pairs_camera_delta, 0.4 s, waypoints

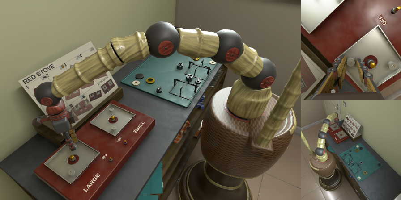R -337 185 864, 2 74 67, 36 62 -70, 32. Base. Camera 816, -2 -74 -67

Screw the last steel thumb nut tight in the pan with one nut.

position x=-1 y=-3 z=-3 rotation rx=-0.5 ry=-30.8 rz=-28.0 grip=+5 | base forward=+0 left=+0 turn_left=+0.0
